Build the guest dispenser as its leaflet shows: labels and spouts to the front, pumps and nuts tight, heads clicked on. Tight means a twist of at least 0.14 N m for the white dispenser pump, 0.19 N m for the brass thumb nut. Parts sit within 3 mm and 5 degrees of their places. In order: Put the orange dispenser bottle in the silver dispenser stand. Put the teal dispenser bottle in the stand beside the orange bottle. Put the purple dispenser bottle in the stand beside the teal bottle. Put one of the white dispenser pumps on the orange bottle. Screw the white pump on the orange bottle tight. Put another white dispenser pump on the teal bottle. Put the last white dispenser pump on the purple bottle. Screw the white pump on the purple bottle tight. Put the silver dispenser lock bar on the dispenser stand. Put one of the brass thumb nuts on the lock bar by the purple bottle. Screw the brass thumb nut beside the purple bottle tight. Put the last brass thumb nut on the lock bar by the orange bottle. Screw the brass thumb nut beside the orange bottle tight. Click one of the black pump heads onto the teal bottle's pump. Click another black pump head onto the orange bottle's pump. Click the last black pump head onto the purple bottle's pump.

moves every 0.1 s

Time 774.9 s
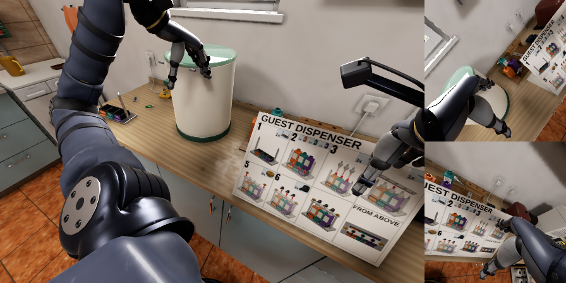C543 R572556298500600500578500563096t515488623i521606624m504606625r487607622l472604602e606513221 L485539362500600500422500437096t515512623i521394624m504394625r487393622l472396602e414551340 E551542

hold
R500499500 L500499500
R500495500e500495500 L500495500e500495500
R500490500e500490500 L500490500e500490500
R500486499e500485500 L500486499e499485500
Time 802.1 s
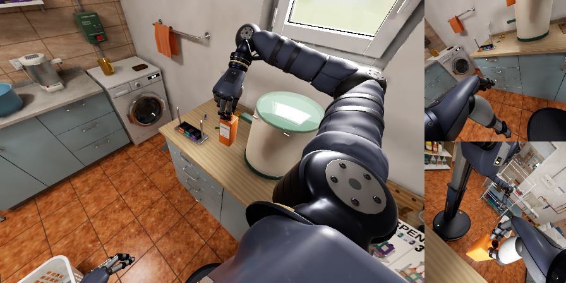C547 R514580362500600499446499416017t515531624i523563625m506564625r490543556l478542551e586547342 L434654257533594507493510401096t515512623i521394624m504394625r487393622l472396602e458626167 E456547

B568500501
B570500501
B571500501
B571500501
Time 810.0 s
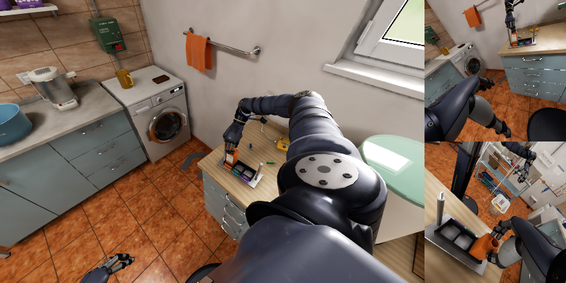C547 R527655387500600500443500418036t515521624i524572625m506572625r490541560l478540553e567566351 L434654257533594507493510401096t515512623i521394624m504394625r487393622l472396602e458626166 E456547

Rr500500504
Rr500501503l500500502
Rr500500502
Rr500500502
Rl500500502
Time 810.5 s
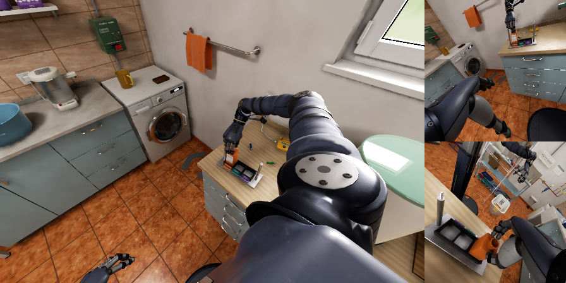C547 R527655387500600499443500418037t515521624i524573625m506573625r490541564l478539557e567566351 L434654257533594507493510401096t515512623i521394624m504394625r487393622l472396602e458626166 E456547

Rr500500501
R500495500
R499484499l501500501
R497471501500502500500
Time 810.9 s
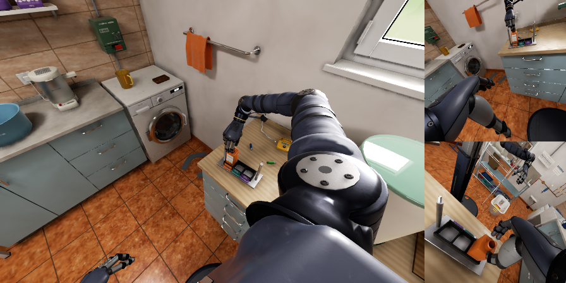C547 R526650387500600499442500418037t515521624i524573625m506573625r490541566l479539559e568564350 L434654257533594507493510401096t515512623i521394624m504394625r487393622l472396602e458626166 E456547

R495459505500507500500
R491449508499512500500l500500501
R487441511500515500500
R485436513500518500500
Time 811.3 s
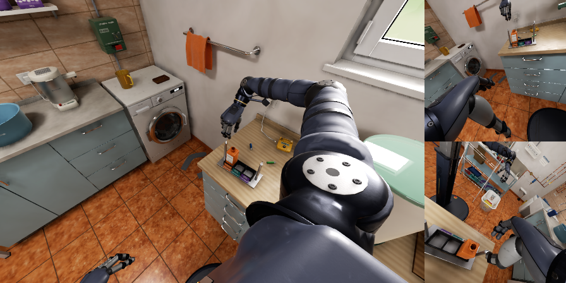C547 R522626391500600500428500431037t515521624i524573625m506573625r490541566l479539560e575557348 L434654257533594507493510401096t515512623i521394624m504394625r487393622l472396602e458626166 E456547

R485434513500519500500e511482496
R484434513500520500500e508482497
R484434513500520500500
R486440512499518500500
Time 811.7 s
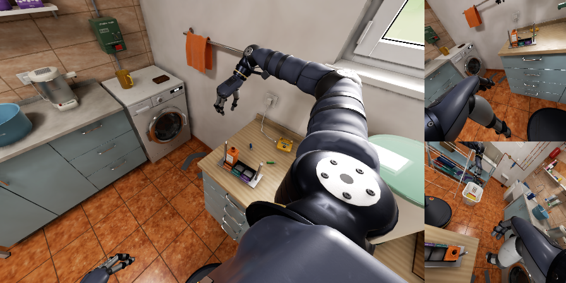C547 R515597397500600500411500455037t515521624i524573625m506573625r490541566l479539560e578550347 L434654257533594507493510401096t515512623i521394624m504394625r487393622l472396602e458626166 E456547

R488448510499516500500
R490459508500512500500
R493472505500507500500
R496483503500504500500
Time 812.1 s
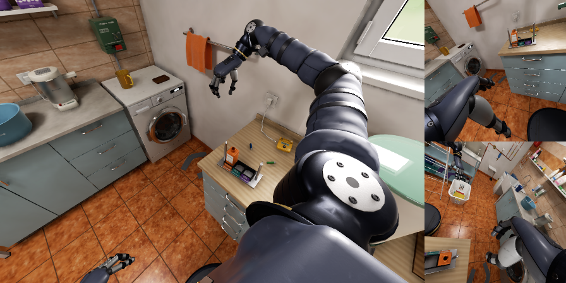C547 R511582400500600499405499469037t515521624i524573625m506573625r490541566l479539560e577547348 L434654257533594507493510401096t515512623i521394624m504394625r487393622l472396602e458626166 E456547

hold
hold
R500501500
hold
R500500500 B500500504
